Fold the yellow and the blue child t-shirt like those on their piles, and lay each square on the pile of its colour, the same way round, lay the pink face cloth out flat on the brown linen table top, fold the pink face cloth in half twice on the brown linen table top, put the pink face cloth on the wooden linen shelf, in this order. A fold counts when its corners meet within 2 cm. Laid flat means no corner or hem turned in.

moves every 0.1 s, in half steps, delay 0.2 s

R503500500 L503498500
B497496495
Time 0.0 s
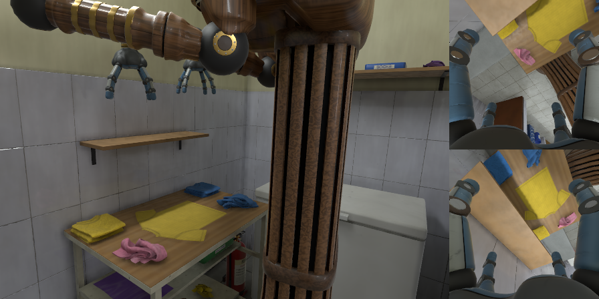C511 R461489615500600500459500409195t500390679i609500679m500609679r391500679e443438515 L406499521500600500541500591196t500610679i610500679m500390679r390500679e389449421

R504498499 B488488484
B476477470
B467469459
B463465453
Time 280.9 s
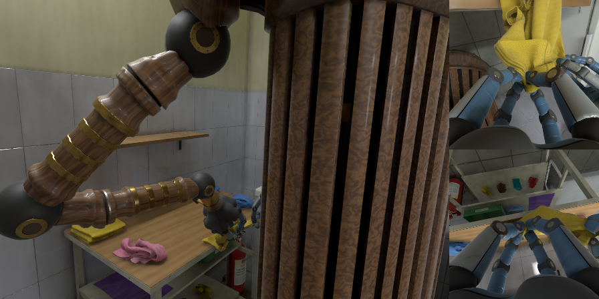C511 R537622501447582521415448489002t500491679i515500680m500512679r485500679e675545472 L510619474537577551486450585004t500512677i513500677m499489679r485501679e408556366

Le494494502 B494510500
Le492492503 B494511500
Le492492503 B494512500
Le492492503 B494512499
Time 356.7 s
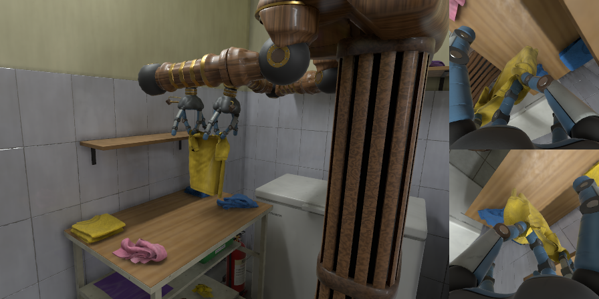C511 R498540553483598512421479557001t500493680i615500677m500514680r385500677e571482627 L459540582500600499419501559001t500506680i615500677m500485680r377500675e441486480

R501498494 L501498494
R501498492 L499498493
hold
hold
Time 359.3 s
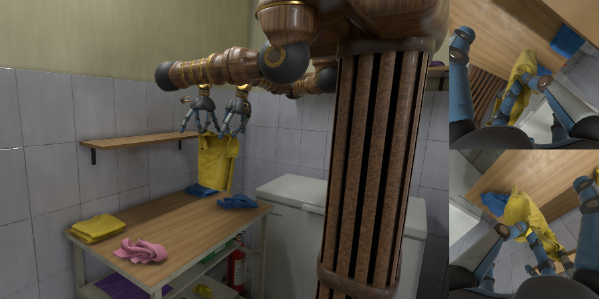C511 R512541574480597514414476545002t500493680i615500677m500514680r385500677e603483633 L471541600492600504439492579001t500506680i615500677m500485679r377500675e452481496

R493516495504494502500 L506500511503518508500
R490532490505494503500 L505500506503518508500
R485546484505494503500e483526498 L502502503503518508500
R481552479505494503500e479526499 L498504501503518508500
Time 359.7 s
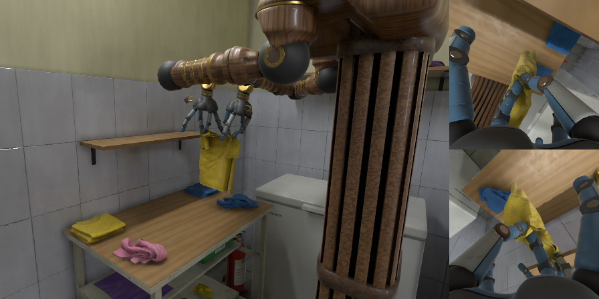C511 R511544575478596516412473540002t500493680i615500677m500514680r385500677e603485633 L472541604487599508452487587001t500506680i615500677m500485679r377500675e453480497

R480554478505494503500e473530495 L491518495503518508500
R480552475505496503500e473536495 L484538487505516509500
R479548473e469534494 L478556479504516512500
R478546472e461528490 L476564476504516512500
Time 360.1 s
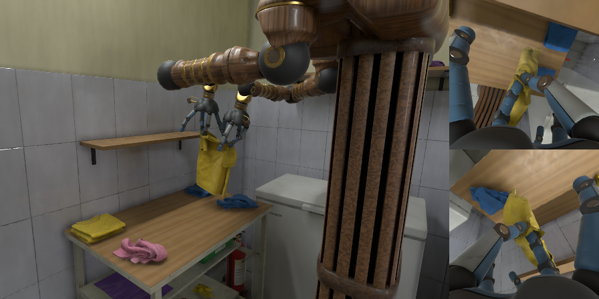C511 R507556572475595519411470535002t500493680i615500677m500514680r385500677e596491632 L471545604483598512465483592001t500506680i615500677m499485679r377500675e452482495

R478544472502500499500 L475562474505514509500
R478542469 L476556473505508506500
R477540467502500499500 L476552470504504502500
R476540466 L474550467
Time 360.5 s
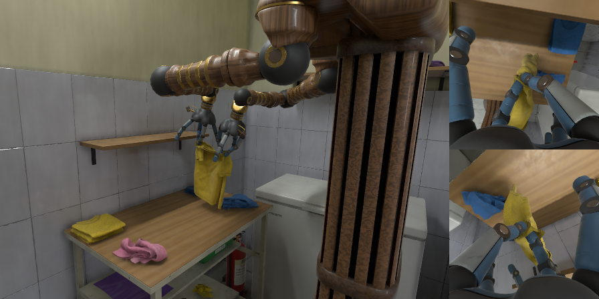C511 R502566567475595520411469534002t500493680i615500677m500514680r385500677e587498629 L465558600477596517477478595001t500506680i615500677m499485679r377500675e447489488

R474540464503500500500 L471548467502500499500
R474542464 L470546465503500498500
R473540463502500499500e451524477 L469544464e482538461
R473540463502500499500e450524476 L469546461
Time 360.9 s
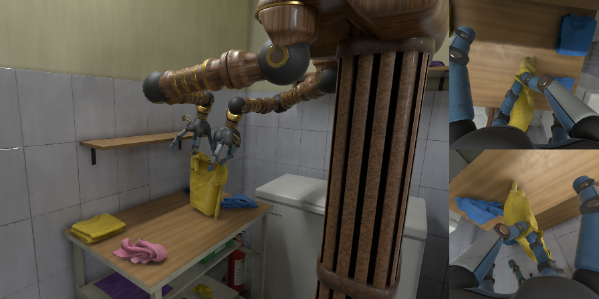C511 R496576560476594522411469534002t500493680i615500677m500514680r385500677e576505625 L460570593477596518478476595001t500506680i615500677m499485679r377500675e442495480

R472540461502500499500e452526474 L471546460503502500500
R472540461502500499500e453528473 L468544459504502499500
R473538463e456528471 L469544461503500498500
R473538463502500499500e458528469 L468546459
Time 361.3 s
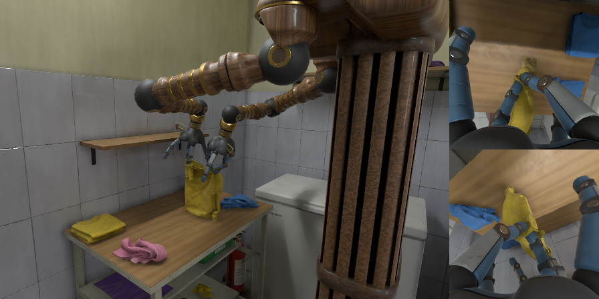C511 R489585553477595523411470534002t500493680i615500677m500514680r385500677e565510619 L453580585478595520478475594001t500506680i615500677m499485679r377500675e439502470

R474540464e460528468 L469544461502500499500
R474542464e464526470 L469544461
R476542466500500500500e462522469 L470544462504500499500
R477540467e468524469 L471542464
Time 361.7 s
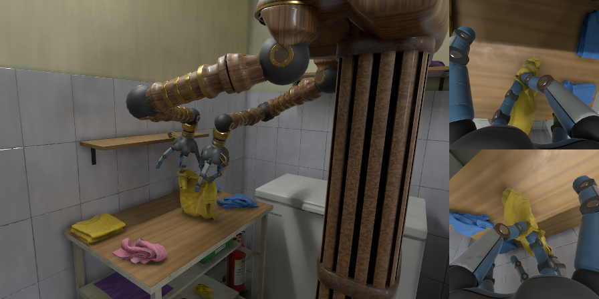C511 R483594546478595524410471534002t500493680i615500677m500514680r385500677e556516613 L445591577479596521478474594001t500506680i615500677m499485679r377500675e436507460

R477540467500500500500e472528468 L473546465502500499500
R476542470499500498500e474526470 L472546468500500497500
R478544472e476526470 L472546468500500497500
R479544471e478524472 L474548470500498497500
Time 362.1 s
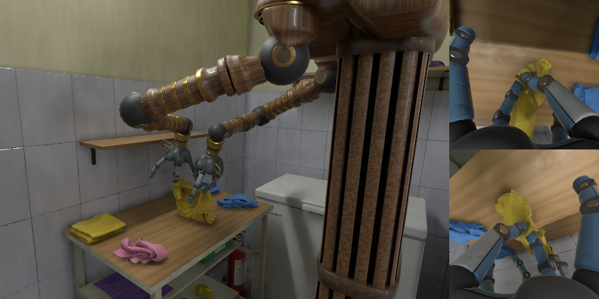C511 R478604539479595525410471533002t500493680i615500677m500514680r385500677e550521606 L439601569481595523477473594001t500506680i615500677m499485679r377500675e435513452

R480540472497500500500 L475546471500498497500
R480540472 L475544471
R479538473499500498500 L475542471502500499500
R479538473 L475540471500498497500
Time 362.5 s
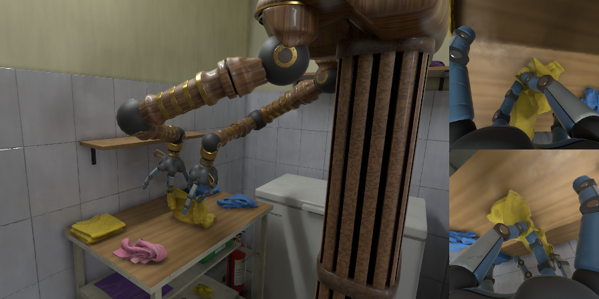C511 R472613533480595524410473534002t500493680i615500677m500514680r385500677e545527599 L433612563483596523476474593001t500506680i615500677m499485679r377500675e436518446

R480534472497500500500e479516471 L476538473500498497500
R482532474e480512472 L476538473
R482528474 L478532472502500499500
R482526474499500498500 L478528472500498497500
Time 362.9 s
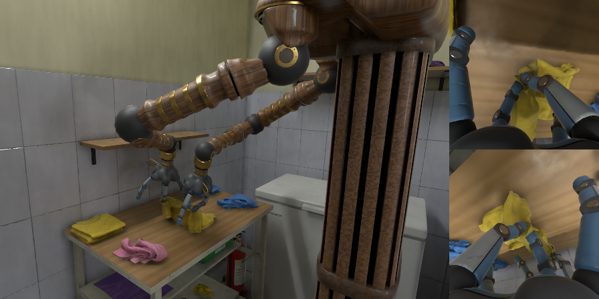C511 R467622528481596523410474534002t500493680i615500677m500514680r385500677e540531592 L427621557485596522474474593001t500506680i615500677m499485679r377500675e437522441

R480522472497500500500 L478526472500498497500
R480518472496500501500 L479524471500498497500
R483516472494500499500 L478520469498498497500
R483516472494500499500 L478518472498498497500
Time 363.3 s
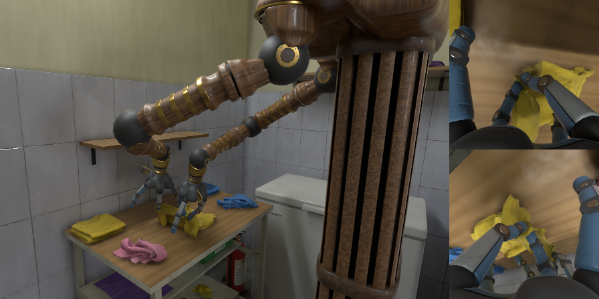C511 R462628522482596522409475535002t500493680i615500677m500514680r385500677e536534586 L422628550487597522473475593001t500506680i615500677m499485679r377500675e437525436

R482512474494500502500e488504482 L479516473498498497500
R483510472494498502500 L480514472498496497500
R484510477493498501500 L482510474498496497500
R486510476493500501500 L482510474
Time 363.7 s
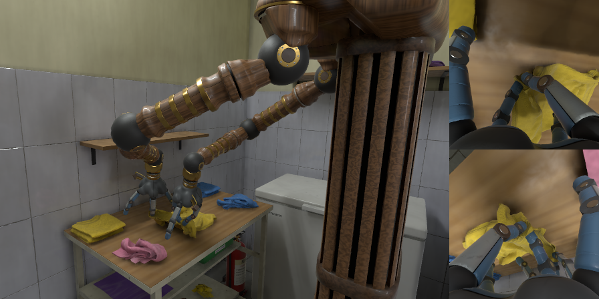C511 R458631516482597518409477535002t500493680i615500677m500514680r385500677e534535581 L416633544489597520471477593001t500506680i615500677m499485679r377500675e437526432

R487506477 L483510475499498498500
R488504479496500501500 L487508480500498497500
R494502487 L493502488
hold
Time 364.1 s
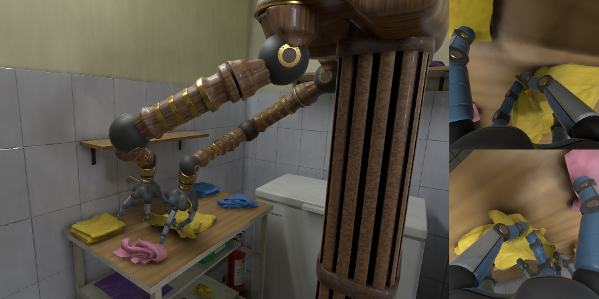C511 R454634511482597515409478536002t500493680i615500677m500514680r385500677e532537577 L412635538491598519468479592001t500506680i615500677m499485680r377500675e437526429

hold
hold
hold
hold
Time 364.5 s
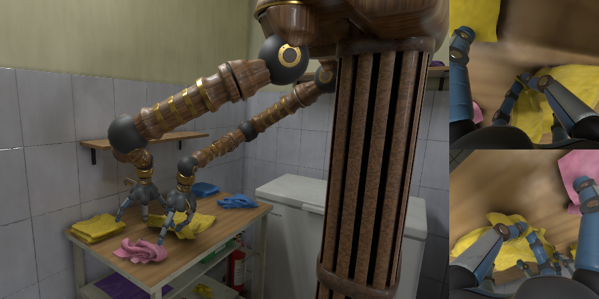C511 R453634510482597514409478536002t500493680i615500677m500514680r385500677e532537576 L412636537492598519468479592001t500506680i615500677m499485680r377500675e437526429

R508486504500498500500 L507484502499496498500
R515472506500496500500e502484519 L511468504499492498500
R519464511500496500500e501480524 L513460507497490500500
R520464509500496500500e506484523 L516458508497490500500
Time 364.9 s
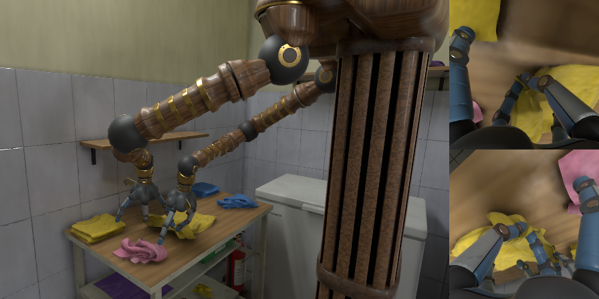C511 R454632511482597514409478535002t500493680i615500677m500514680r385500677e532536579 L412634537492598519466480592001t500506680i615500677m499485680r377500675e437525429

R520464509499496498500e507486522 L516456508499490498500
R521460511502494499500e506482523 L517454505499488498500
R521458511502494499500e506480523 L519454505499488498500
R523458510e507480525 L519450505499488498500
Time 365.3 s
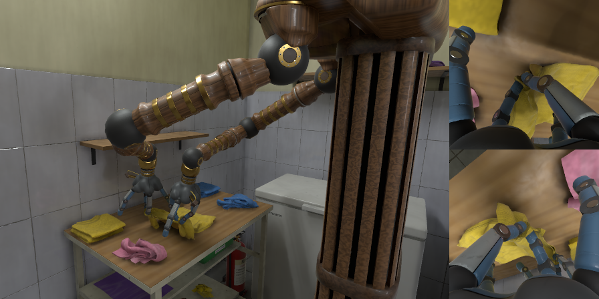C511 R458624513481597513408478532002t500493680i615500677m500514680r385500677e534532585 L415625539491598517458481589001t500506680i615500677m499485680r377500675e435522428

R524456511502496499500 L519448505496486498500
R526454513502494499500 L521448504496486498500
R527452512500492500500 L524446504498486497500
R528452513500494500500 L524444501498486497500
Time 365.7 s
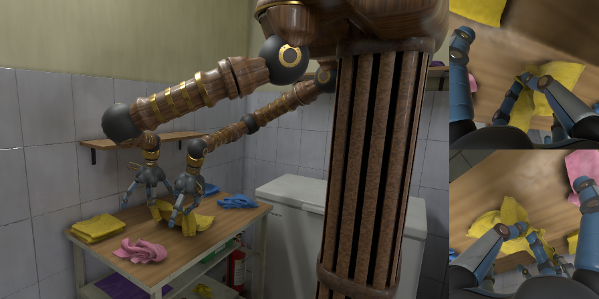C511 R463615515481597513407478528002t500493680i615500677m500514680r385500677e536528590 L419614539491599515449483584001t500505680i615500677m499485680r377500675e433517428

R528450513502494499500e508470527 L526442500498484497500
R528448513502494499500e507466528 L526440500498484497500
R528446513500492497500 L527440499496484498500
R531446514500492497500 L529440498496484498500
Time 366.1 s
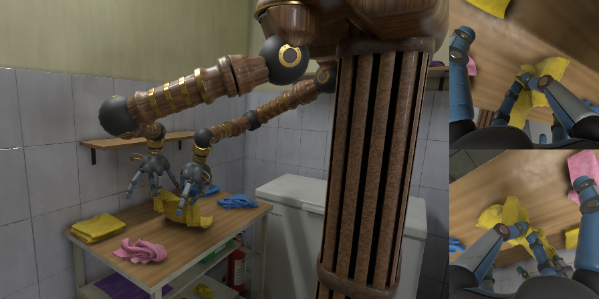C511 R468604518479597512405477523002t500493680i615500677m500514680r385500677e539522597 L423602540492599513439485578001t500505680i615500677m500485680r377500675e431512428

R532444515502494499500 L528440496498484497500
R534444514502494499500e514470527 L528438493498482497500
R534442514502492499500e512462528 L529436492496480495500
R535442515502492499500 L528436490496480495500
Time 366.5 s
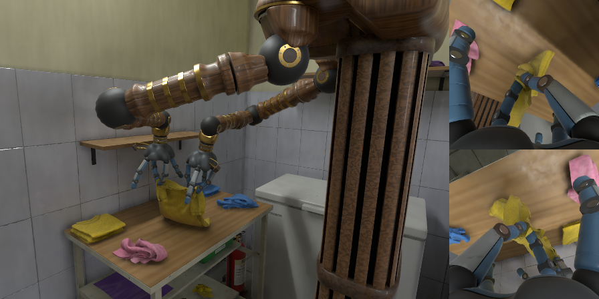C511 R475592521479597512404478517002t500493680i615500677m500514680r385500677e542516603 L429589539492599510430487570001t500505680i615500677m500485680r377500675e430507428

R535438515500490497500 L530432489497480492500
R535434515499486496500 L533428487497478492500
R538430516498484494500e526456533 L533424484497476492500e494480505
R539426517496484495500e529452533 L536420481495476491500e495478504
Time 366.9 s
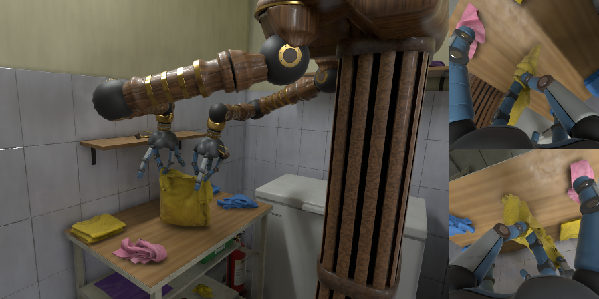C511 R482579525479597510403478510002t500493680i615500677m499514680r385500677e547508610 L435575537494600507419491558001t500505680i615500677m500485680r377500675e428502428

R541420519496484495500e530452532 L539418479495476491500e495474504
R542418518498484494500e529452530 L539416479497476492500
R544418516498484494500 L543418476497476490500
R544420516498484494500 L543422474497476490500
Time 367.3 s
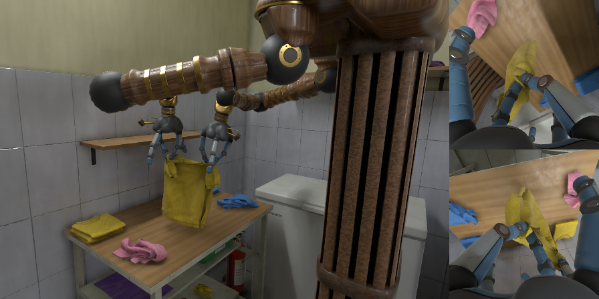C511 R490562529481598505402481498002t500493680i615500677m499514680r385500677e553498617 L442558533499600505409497542001t500505680i615500677m500485680r377500675e427496426

R542424515498482494500 L544428472495476491500e492444493
R542428515496482495500 L546434471495476491500t500491495e492432493
R542436515496482495500 L548444470497474490500
R541446513498482494500 L548454470497474490500
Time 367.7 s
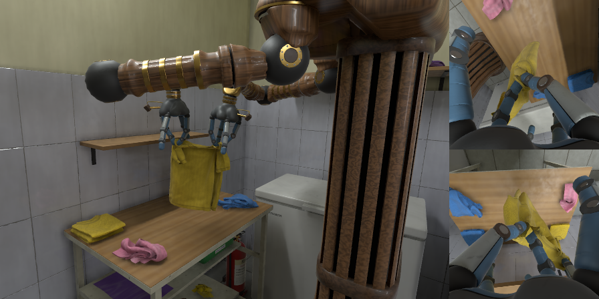C511 R500545532484599501403484484002t500493680i615500677m499514680r385500677e561489622 L451542527504600504403503525001t500505680i615500677m501485680r377500675e426486424

R536458510498484494500 L545466467497474490500
R535470508498482494500 L547480466497474490500
R535484505496480495500e537500514 L551490462497474492500
R534494504495478497500 L557496460495474494500
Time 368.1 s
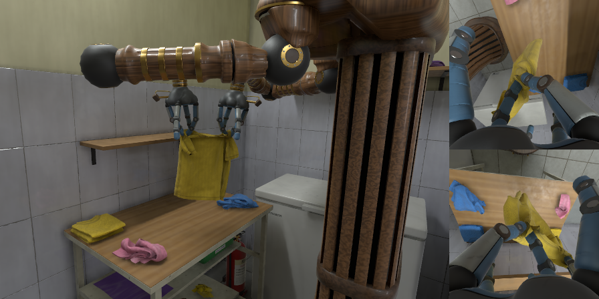C511 R508534535487599497405486472002t500493680i615500677m499514680r385500677e568485626 L462533521510599504401509505001t500505680i615500677m501485680r377500675e426483419

R537500504496476495500 L565500456493472495500e501506489
R537502504496474495500 L570502453495472497500e500510484
R534502504495472497500 L570502450496474495500
R532502502495474497500 L567502449496474495500
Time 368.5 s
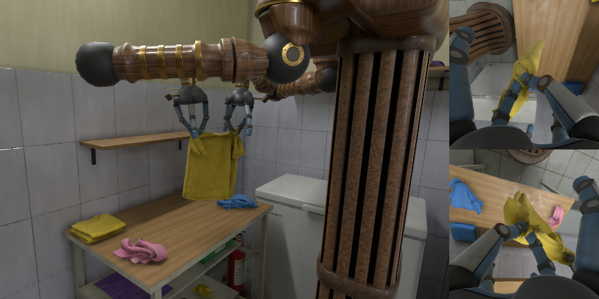C511 R516533536491599492411488455001t500493680i615500677m499514680r385500677e576488628 L474533512512599504402513483001t500505680i615500677m501485680r377500675e426483415

R530504499495474497500 L564502452495472494500
R527504499496474495500 L561502454495472494500
R522506498496474495500 L551504462496474495500
R519506498495476497500e516516500 L542506469496474495500e503508495
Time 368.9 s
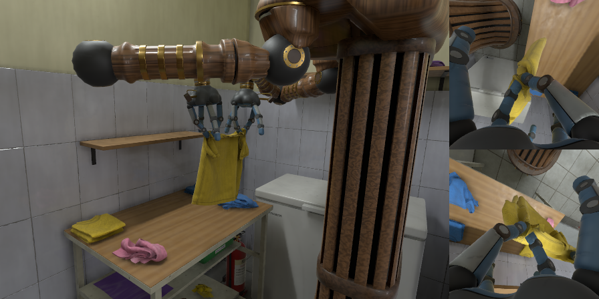C511 R523534536495599486422487438001t500493680i615500677m499514680r385500677e582492629 L489533502514599504408515463001t500505680i615500677m501485680r377500675e426482411

R513510497496480498500e513514500 L529508479496478495500
R509514495499488498500 L517510486498484497500
R508526494500494500500 L510522490499490498500
R506540495 L508534494
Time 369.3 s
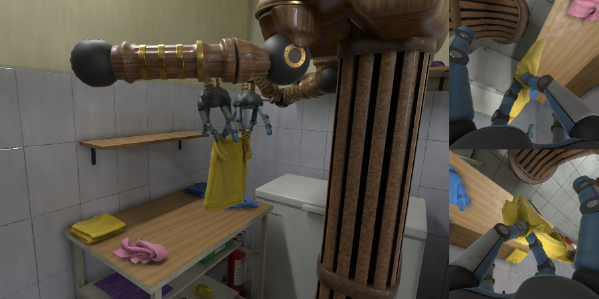C511 R526536536500598482433486427001t500493680i615500677m498514680r385500677e584496629 L496535497516599505417516446001t500505680i615500677m502485680r377500675e426484409

R506554495 L508548494
R508564497501502502500 L506560495
R506572498 L506572495501500502500
R505578496501500502500e524544491 L506578495e515574490
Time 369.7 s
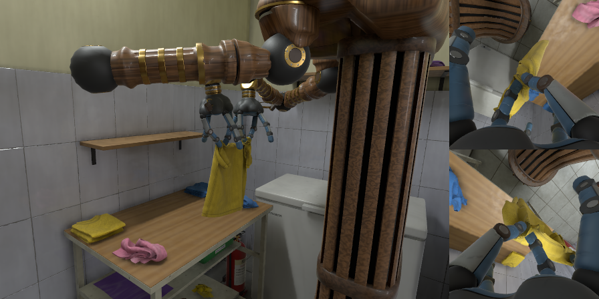C511 R527546535500598482435486426001t500493680i615500677m498514680r385500677e588504628 L498544495516599505419516444001t500505680i615500677m502485680r377500675e427490408

R505582496 L503582495e520582487
R505584496504500502500 L503584495502500503500e519562485
R505584496 L503586495e518548488
R505580496 L505584496e517546486
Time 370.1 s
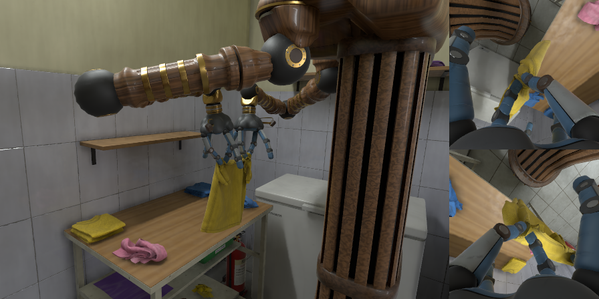C511 R527564535500598483435487426001t500493680i615500677m498514680r385500677e593514626 L498562495516599506419516444001t500505680i615500677m502485680r377500675e431505404

R503576498 L502580496
R503574500 L500574497
R503568500501502504500 L500568497501500504500
R502560499 L503564498
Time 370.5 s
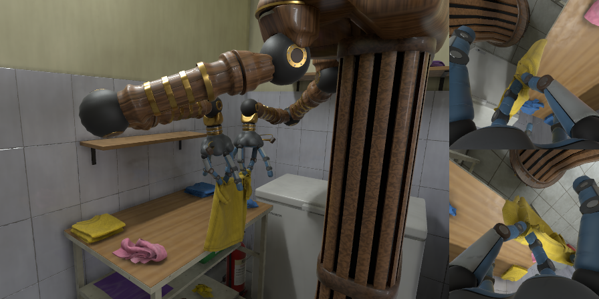C511 R528583534499599484435487425001t500493680i615500677m498514680r385500677e598523623 L499581494515599506418516444001t500505680i615500677m502485680r377500675e435515401

R503556498502500503500 L502558499502500503500
R503554500 L499554498
R500552500502500503500 L499552498502498503500
R500550500502500503500 L499552498504498505500
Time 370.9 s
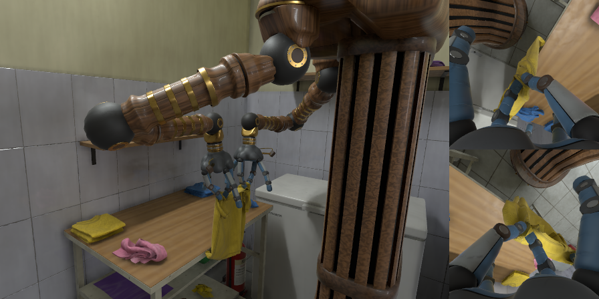C511 R528597534497599485435486425001t500493680i615500677m498514680r385500677e602528620 L499595495513599507418515445001t500505680i615500677m502485680r377500675e437521400

R498548501502500503500 L500550500
R498544501502500503500 L500546500502500503500e519534492
R498542501502502503500 L498544501502500503500e521536491
R500542500502502503500 L497542500502500503500e518526496
